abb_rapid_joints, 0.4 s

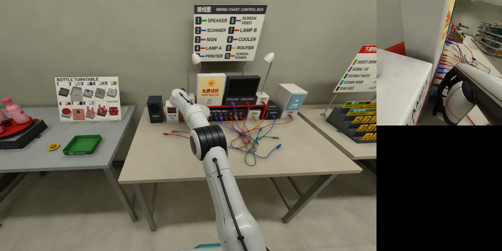R joints -14 54 48 -72 92 99, 862 19 32, 37 -6 -93, -10 -99 2, 1, tips 22 50 154, 26 81 158, 9 64 89, -15 61 79, -31 59 72. Torso joints 341. Base. Head -3 37. Camera 29 152 622, 80 -4 -60, -5 -100 0
MoveAbsJ [-13.5,53.9,47.6,-71.9,92.0,99.2], vmax, fine, tool0;
g_MoveTo 1.4;
Set_thumb [22.2,50.0,153.7];
Set_index [26.3,81.2,157.8];
Set_middle [9.0,64.2,89.1];
Set_ring [-14.9,61.4,79.1];
Set_little [-31.5,59.4,71.8];
Set_torso [340.9];
Set_base [0.0,0.0,0.0];
Set_head [-2.9,36.9];

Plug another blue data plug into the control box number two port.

MoveAbsJ [-13.8,56.5,43.3,-73.1,94.9,97.7], vmax, fine, tool0;
g_MoveTo 0.0;
Set_thumb [26.9,68.1,145.3];
Set_index [29.9,60.1,145.0];
Set_middle [9.0,64.2,89.2];
Set_ring [-14.5,61.1,78.6];
Set_little [-30.3,58.8,72.0];
Set_base [-0.2,0.0,0.0];
